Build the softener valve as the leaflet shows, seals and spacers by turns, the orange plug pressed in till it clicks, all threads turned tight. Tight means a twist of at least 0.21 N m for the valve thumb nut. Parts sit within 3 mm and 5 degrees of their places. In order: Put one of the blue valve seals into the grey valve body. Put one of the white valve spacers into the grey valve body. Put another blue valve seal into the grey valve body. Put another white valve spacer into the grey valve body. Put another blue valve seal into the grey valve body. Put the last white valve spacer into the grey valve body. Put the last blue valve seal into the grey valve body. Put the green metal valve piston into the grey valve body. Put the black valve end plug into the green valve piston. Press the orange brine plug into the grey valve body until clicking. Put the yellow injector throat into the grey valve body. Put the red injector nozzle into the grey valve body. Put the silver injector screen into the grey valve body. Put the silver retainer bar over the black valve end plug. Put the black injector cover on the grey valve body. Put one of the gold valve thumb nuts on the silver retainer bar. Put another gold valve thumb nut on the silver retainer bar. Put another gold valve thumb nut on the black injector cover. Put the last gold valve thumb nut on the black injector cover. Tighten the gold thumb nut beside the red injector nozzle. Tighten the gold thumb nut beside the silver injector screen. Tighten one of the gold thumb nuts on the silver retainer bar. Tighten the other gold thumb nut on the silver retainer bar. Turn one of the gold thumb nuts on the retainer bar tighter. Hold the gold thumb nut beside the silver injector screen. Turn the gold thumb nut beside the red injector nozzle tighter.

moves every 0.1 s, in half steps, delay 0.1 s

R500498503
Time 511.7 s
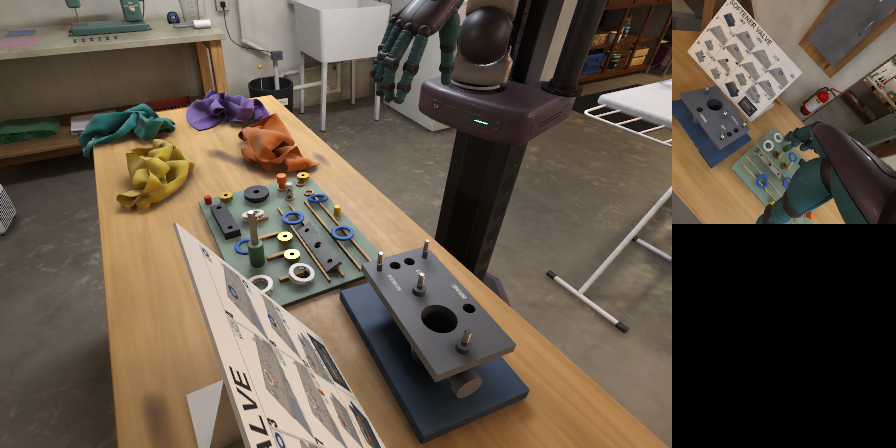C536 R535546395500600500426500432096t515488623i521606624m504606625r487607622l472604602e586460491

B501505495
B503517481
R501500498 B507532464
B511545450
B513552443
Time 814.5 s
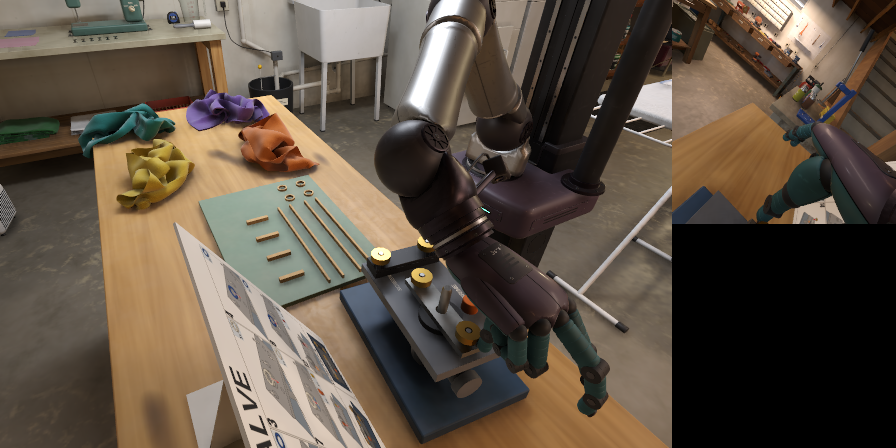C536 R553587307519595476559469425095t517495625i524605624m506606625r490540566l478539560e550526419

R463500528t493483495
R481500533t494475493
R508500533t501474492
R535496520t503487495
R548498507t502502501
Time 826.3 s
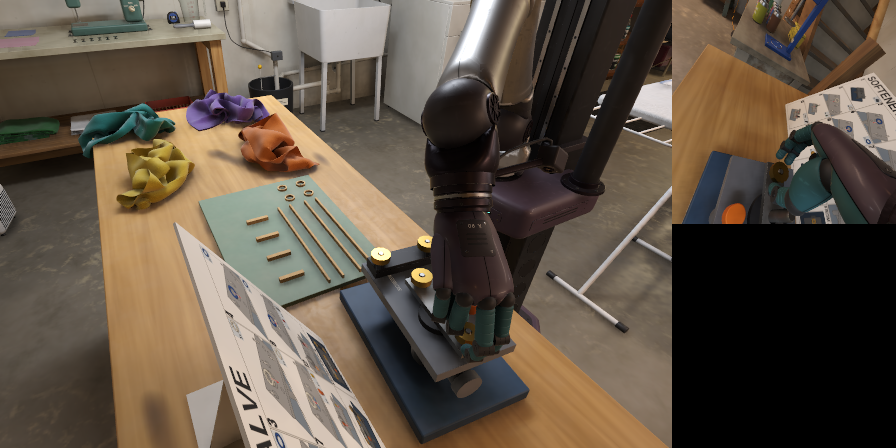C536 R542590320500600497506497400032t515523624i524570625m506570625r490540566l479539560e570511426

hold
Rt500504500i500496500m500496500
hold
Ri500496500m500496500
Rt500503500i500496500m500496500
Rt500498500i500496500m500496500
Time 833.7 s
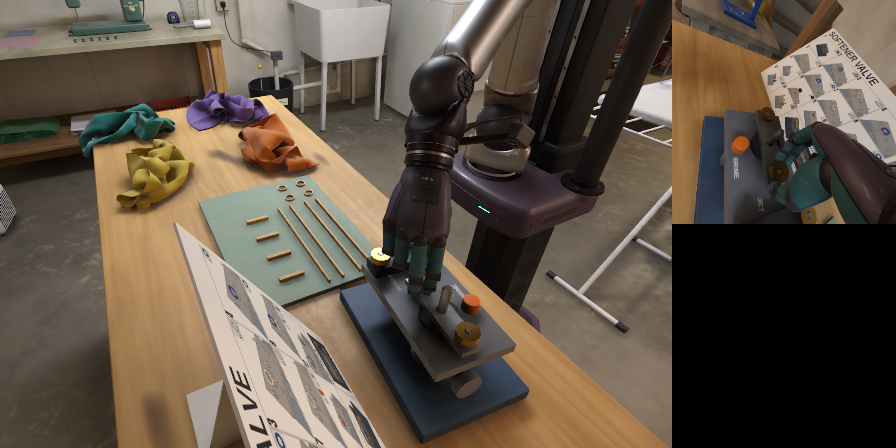C536 R532590343500600497476497403025t515526625i524565626m507567625r490540566l478539559e582504439

Rm500495500
R501498503500502500500t501509498i499494499m499497499
R503498504500514500500t502524494i498488497m499492496r500500498l501501498
R503498504500530500500t504534487i497483494m499487493r500500497
R501498503499540502500t503527491i497486495m500489495l501501497
R499498502499544502500t505526491i497486495m500488495r500500497
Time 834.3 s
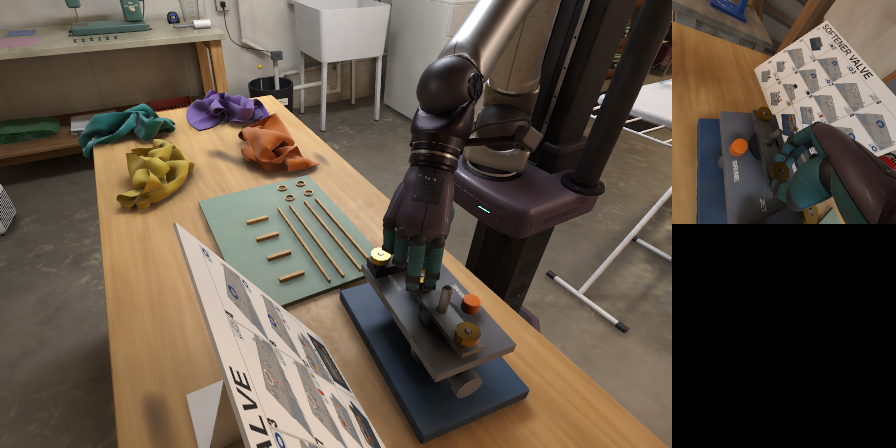C536 R533591343499600497465497406019t513529624i525563626m506564625r490540564l479540558e584504438

R499498502500544500500t506528490i497485495r500500497l500500498
R499498502500544500500t507531488i497483494m499486494l500500498
R501498503500544500500t507535485i496482493m498484492r500500497l500500498
R501498503500544500500t508536484i496481492m498483492l500501498
R499498502500544500500r500501497l500501498
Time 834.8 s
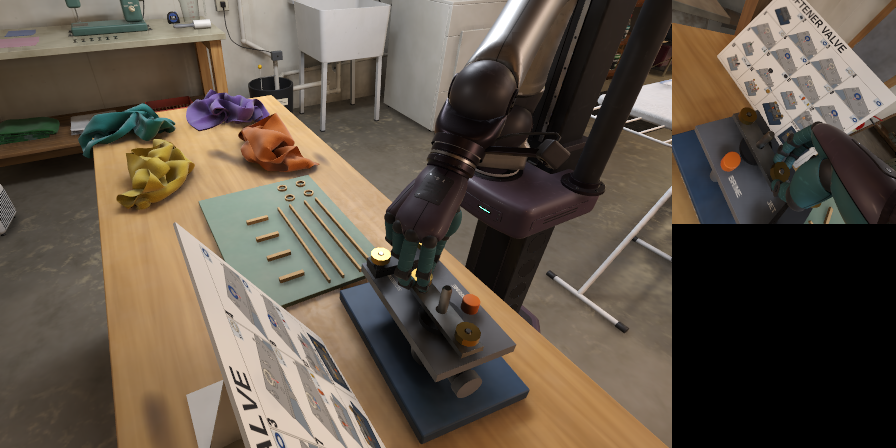C536 R533591343498600498436497423019t512529624i524562626m505564625r490540560l479540554e592504436

R499498502499544502500l500501498
R499498502499544502500
R499498502500544500500t510535484r500501498l500501498
R499498502500546500500
R499496502500546500500e540520460
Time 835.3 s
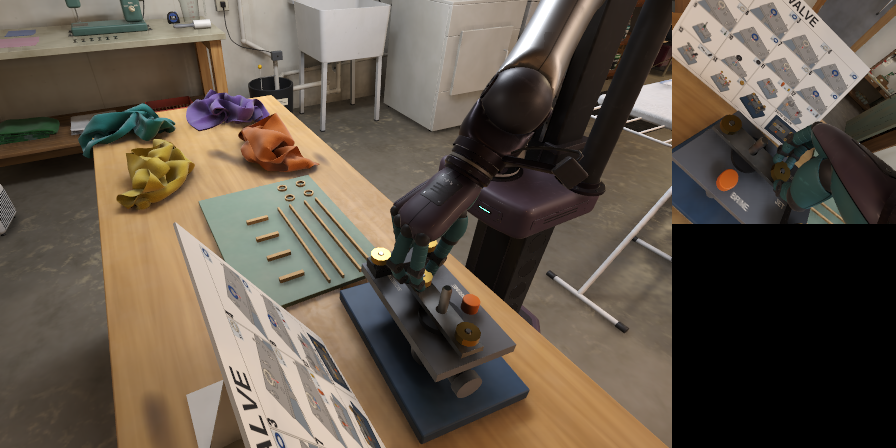C536 R533591343497600498416497445017t510530624i525561625m504563625r490541557l478541552e600505430

R498496504499546502500t513535484r500502499
R498496504500544500500
R498498504500544500500
R498498504500542500500
R499498502500530500500t515535484i495482492
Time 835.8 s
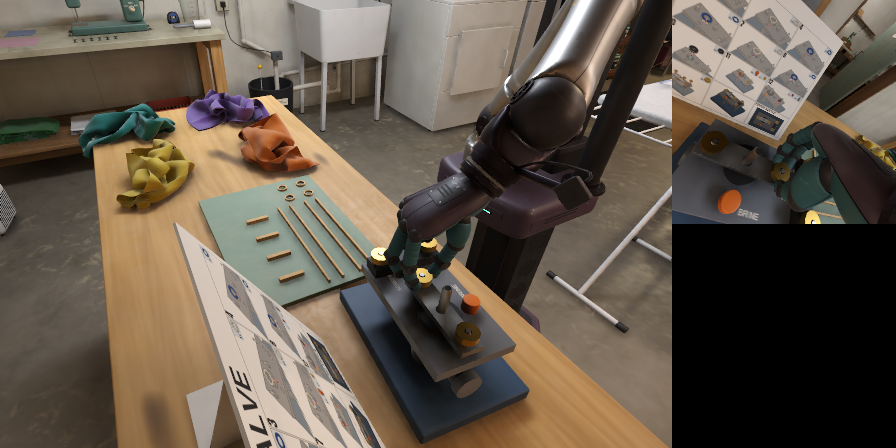C536 R533591342497600499402497479017t509530624i525561625m505564625r490543556l478542551e608510422

hold
hold
Rt517535484m501483492
hold
Rt514527490i497486495m500487494
R500496504500502500500t505510498i499495499m499495499
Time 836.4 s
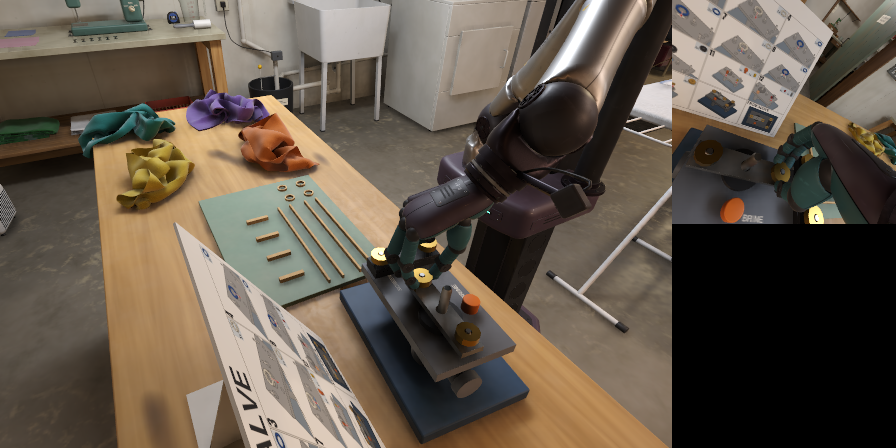C536 R533591342497600499401496489017t509530624i524561625m507564625r490543556l478542551e610512418

Rt500499500i500501500m499501500
R500498504t500497500i500503500m499503500
Rt500496500i500505500m499505500
Rt504494500i500508500m500508500r500498504l500498504
Rt506495500i499507500m501504500l500499503
Rt505498500i499504500m501501500r500498507l501498506
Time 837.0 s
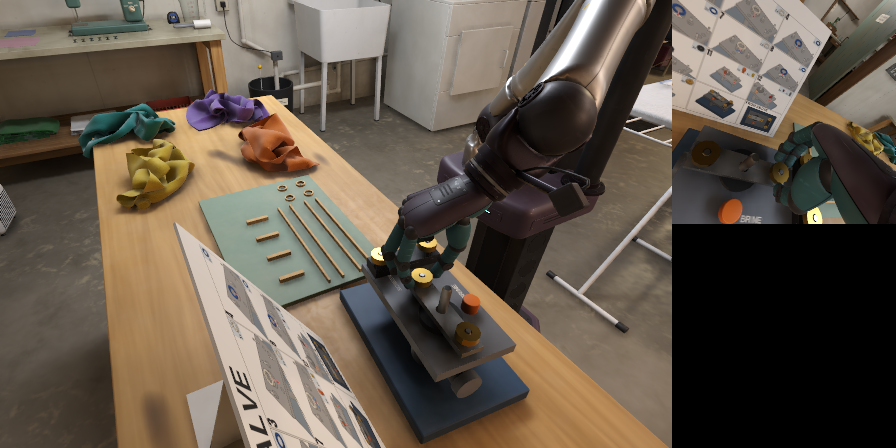C536 R532590343496600499401496489029t509524624i525567625m505569625r490543556l478541551e610512418

Rt503501500r500499504l501500503
Rr500500504l500500503
Rr500500502l500500502
Rt501500500r500500502
Rr500500502
Rl500500501
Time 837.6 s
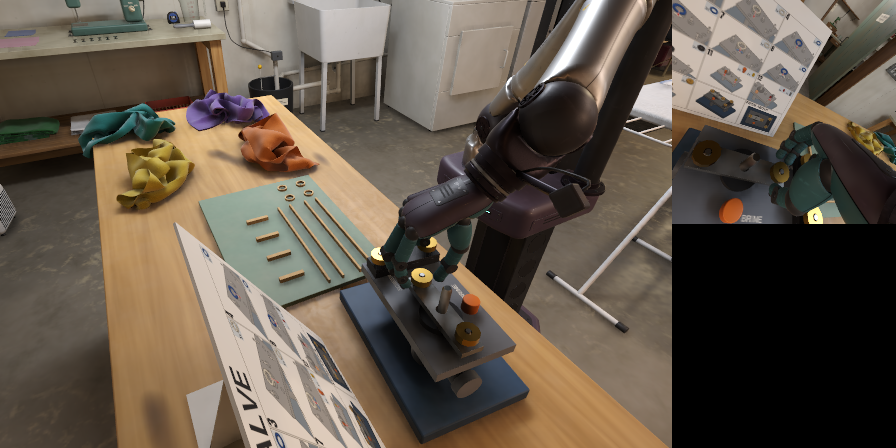C536 R533590343496600499401496489033t515523624i524571625m506570625r490541565l478540558e610512418

R501494503r500499501
R497478505500492500500
R494462508500482500500l501499501
R488462514500460500500
R485472517500440500500
R480484521500428500500
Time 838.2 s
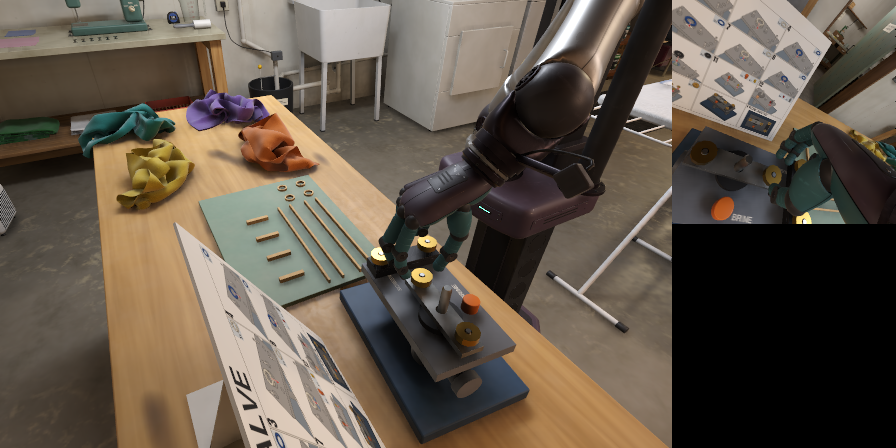C536 R532586343497600499402497479033t515523624i524571625m506570625r490540566l479539560e608509423

R479492523498424499500
R479496523498422499500
R478498522498422499500
R478498520499424502500
R481498520497426501500
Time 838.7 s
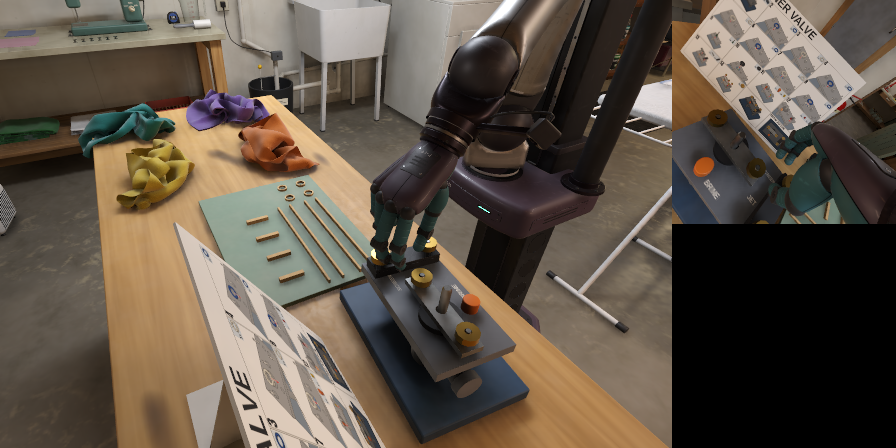C536 R528584347498600498426498433033t515523624i524571625m506570625r490540566l479539560e594503438

R482500518497424501500
R483500516498422499500
R484500514498422499500
R487502513498422499500
R488502514496422498500e438520475
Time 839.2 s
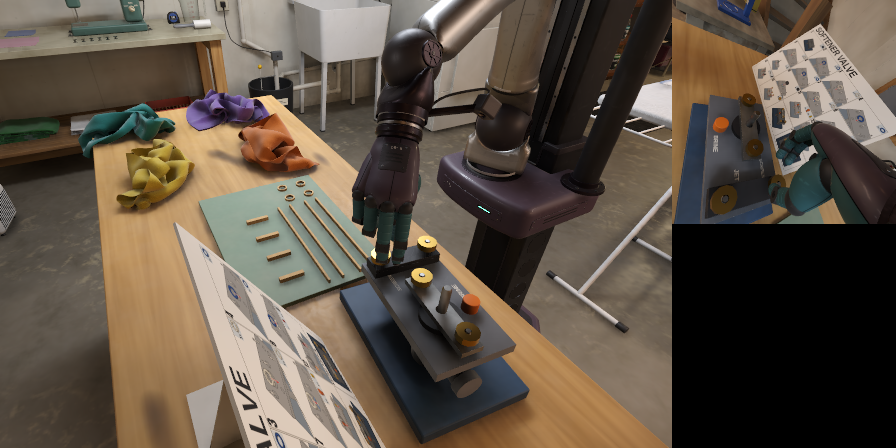C536 R523585351499600498481498402033t515523624i524571625m506570625r490540566l479539560e582503441

R488502514498422499500
R489504512498424499500
R492506512499430497500
R494506508501452498500
R497504505501476498500
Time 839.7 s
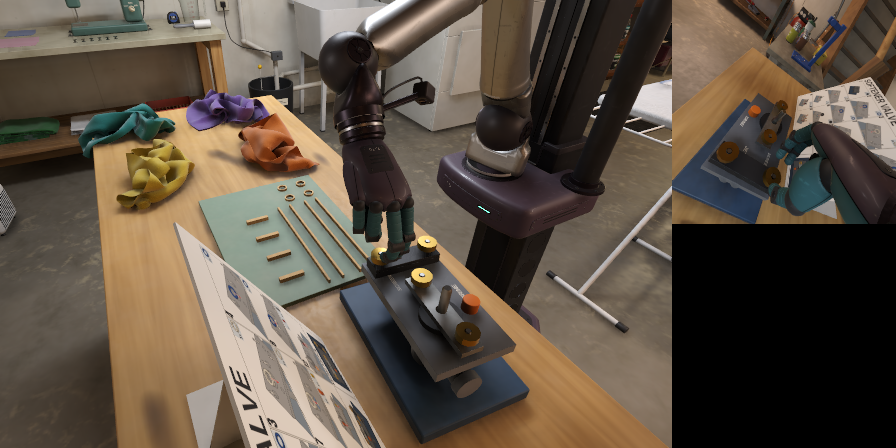C536 R520586353501600496539496408033t515523624i524571625m506570625r490540566l479539560e568509435

R501500503500492500500
hold
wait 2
R501498503
R501502503
R501512503
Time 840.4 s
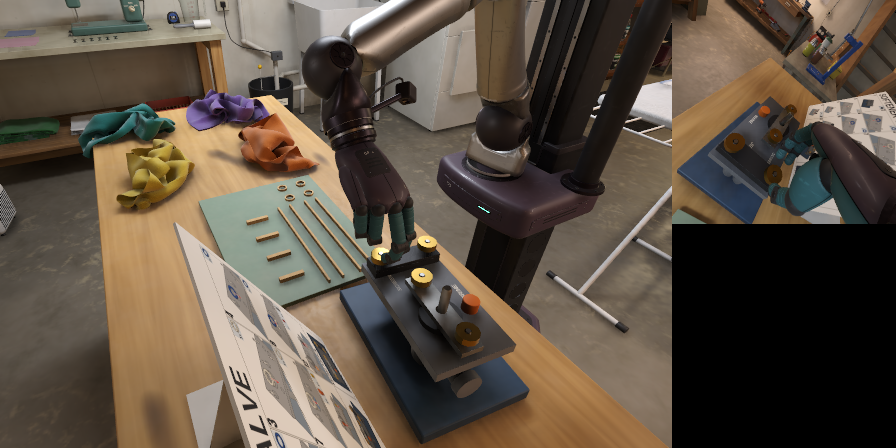C536 R520586354502600497549496413033t515523624i524571625m506570625r490540566l479539560e565510434

R502522501
R502524501
R502518501
hold
hold
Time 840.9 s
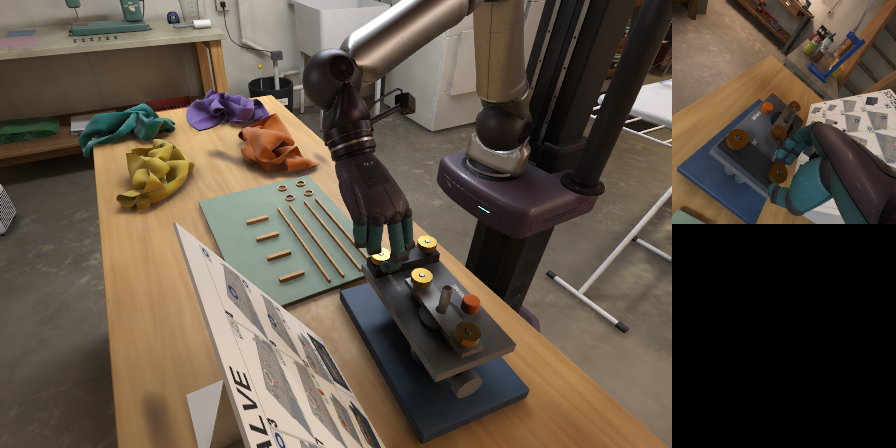C536 R520590353502600497548496413033t515523624i524571625m506570625r490540566l479539560e564511433

hold
Rt500504500i500495500m500495500
hold
Ri500495500m500495500
Rt500500501i500495500m500495500
Rt500498500i500495500m500495500
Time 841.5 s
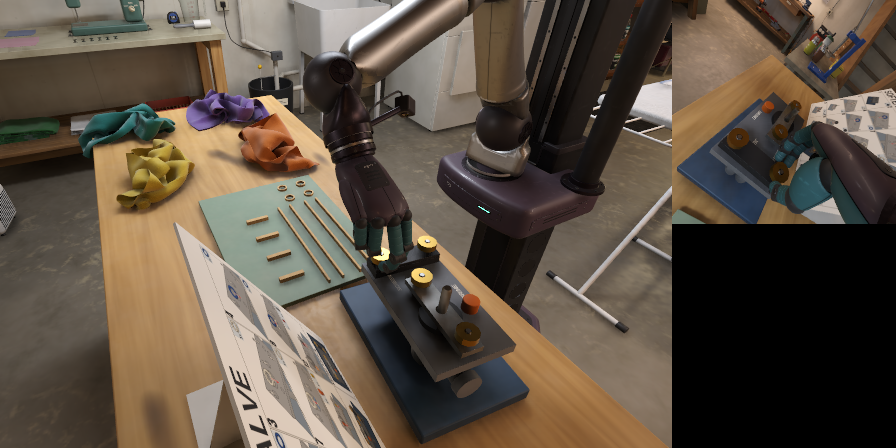C536 R520591353502600497548496413025t515526624i524566625m506566625r490540566l479539560e564511433

Ri500495500m501497500
Rt501506499i500497499m500497499
Rt502521495i498491497m500491496r500501498l500500498
Rt503533488i497485494m499485492r500500497l500500497
Rt503528490i498486495m499486493l501500497
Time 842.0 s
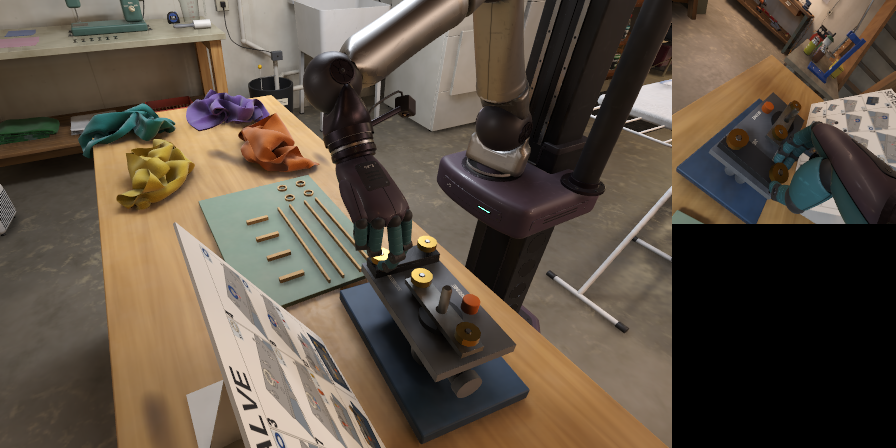C536 R520591353502600497548496413021t515527624i524562625m506562626r490540565l479539559e564511433

Rt502524492i498487495m499488494r500500497l501501497
Rr500500497
Rl500500498
Rr500500497l500500498
R499498502500502500500
R499498502500514500500r499501497l500501498
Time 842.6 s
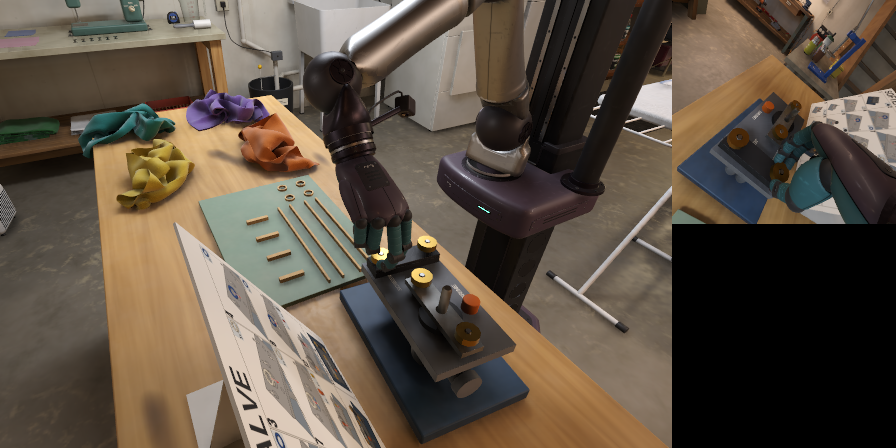C536 R520591353502600497548496413019t515528624i524562625m505562625r491540560l479540554e564511433

R501498503500530500500
R501498503500542500500t502528490i498486495m500487495l500501498
R501498503497546501500t504531488i497484494m500485493r500501499
R499498502499546502500t506534486i497483493m500483492l500501499
R499498502499546502500r500501499
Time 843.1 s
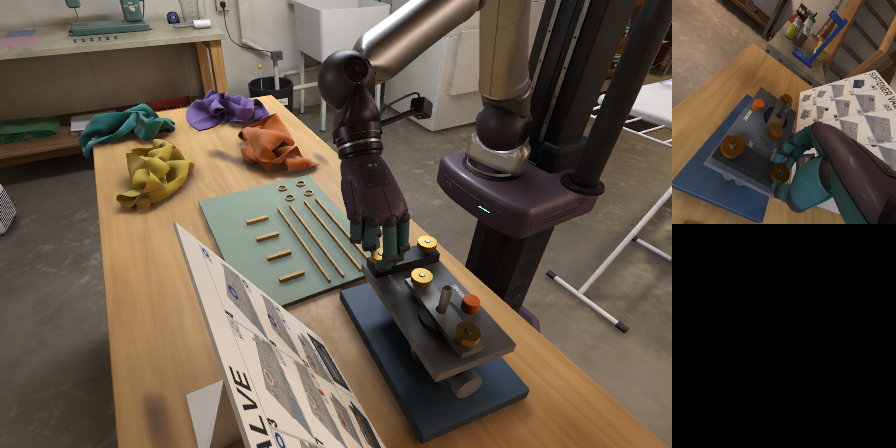C536 R520591353501600497529497404018t512528624i524561625m505563625r490541557l479541551e569508436

R499498502500546500500t509534486r500501499
R498498504500548500500i497485494r500501499
R498498504500548500500
R498498504499546502500t512534485m499482491r500501499
R498496504499538502500
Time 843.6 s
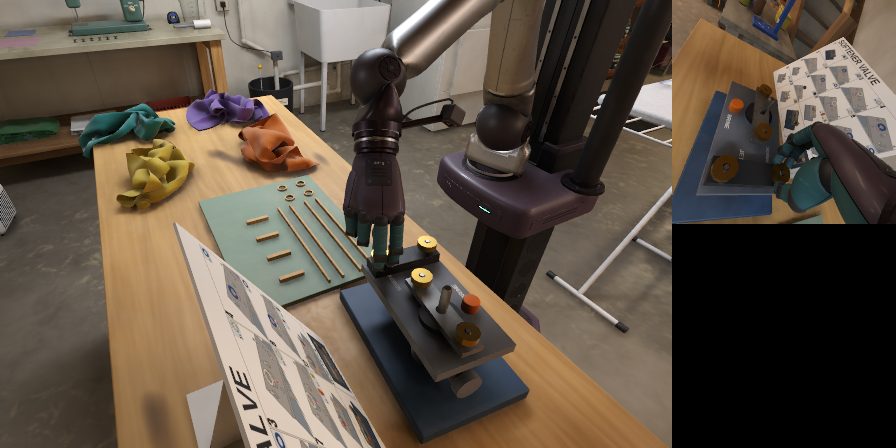C536 R521591353500600497494497400018t509529624i525559624m506563625r490542556l478542551e577505439

R496496503499528502500
R496496503500520500500t514533486m499481491
R496496503500518500500
R496496503500518500500t516534486i496485494
R499496502500518500500
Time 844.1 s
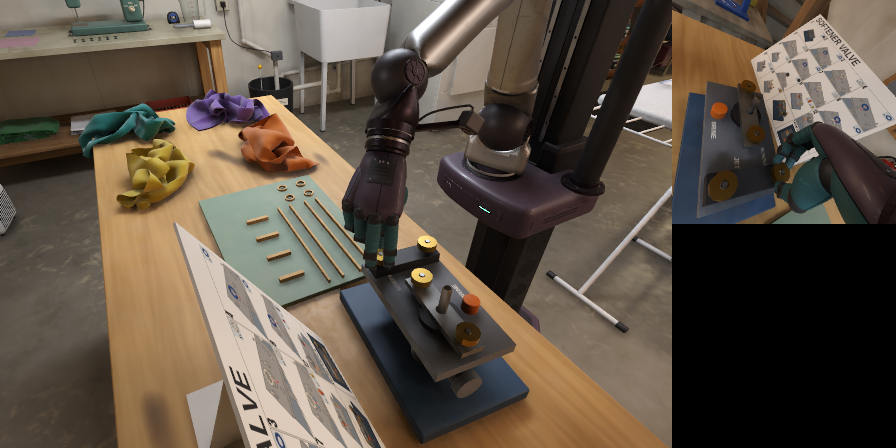C536 R520591353499600497473497404017t508530623i525560625m504562625r490543556l478542551e581504440

R499496502499516502500
R499496502499516502500t517534485i495483493
R501498503500500500500
hold
Rt518534484
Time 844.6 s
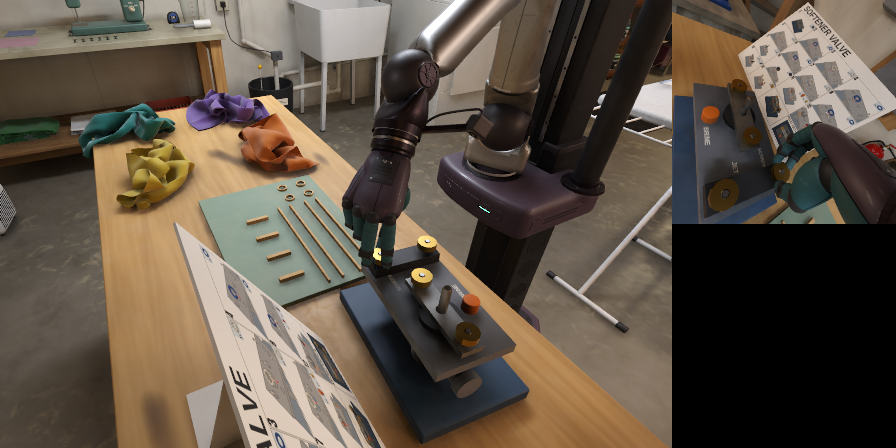C536 R520591353499600496464496407017t509530623i525560625m504562625r490543556l478542551e583503440

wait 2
Rt515531488i496483493m501484492
Rt508515496i498492497m501493497
Rt500499500i500501500m500501500
Rt500498500i499503500m500503500
Rt501496500i500505500m499504500
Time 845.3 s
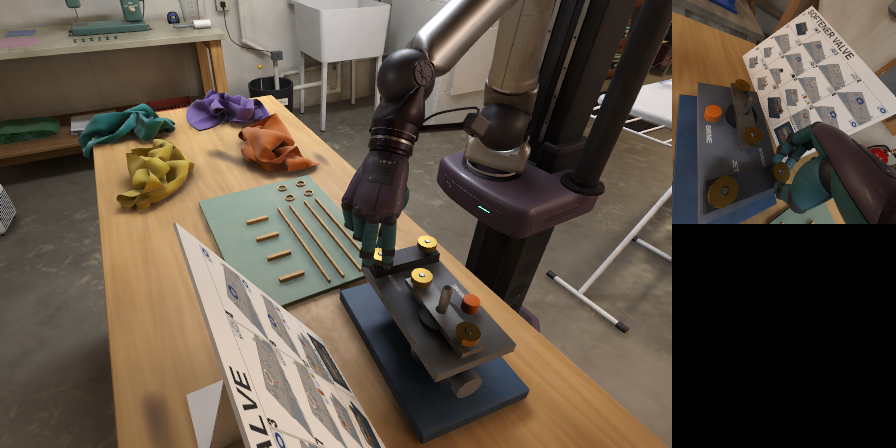C536 R520591353499600497467497406020t508528623i526561625m504564625r490543556l478542551e583503440

Rt504494500i500509500m500507500r500499502l500499501
Rt506495501i499508500m501505500r500498506l501498505
Rt505498501i498505500m502503500r500499504l500499504
Ri499501500r500498504l500499503
Rt501501500i499499500m501500500r500499505l500500502
